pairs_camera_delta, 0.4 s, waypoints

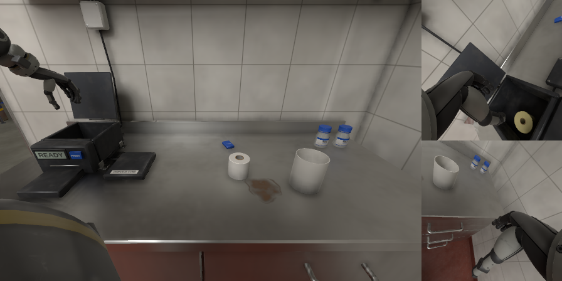R 329 115 165, -5 91 40, 70 -26 66, 81, tips 13 -10 103, 18 89 104, 3 90 105, -11 90 102, -24 88 86. L -457 -119 555, 1 87 50, -37 47 -80, 50, tips 13 -9 104, 17 -71 105, 3 -71 105, -10 -71 102, -23 -72 92. Camera 343, 0 -89 -45

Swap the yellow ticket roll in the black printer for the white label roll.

L: position x=-8 y=+46 z=+10 rotation rx=-2.6 ry=+23.0 rz=+12.8 grip=+19 thumb thumb_x=+0 thumb_y=+10 thumb_z=+0 index index_x=+0 index_y=-9 index_z=+0 middle middle_x=+0 middle_y=-9 middle_z=+0 ring ring_x=+0 ring_y=-9 ring_z=+0 little little_x=+0 little_y=-8 little_z=-2
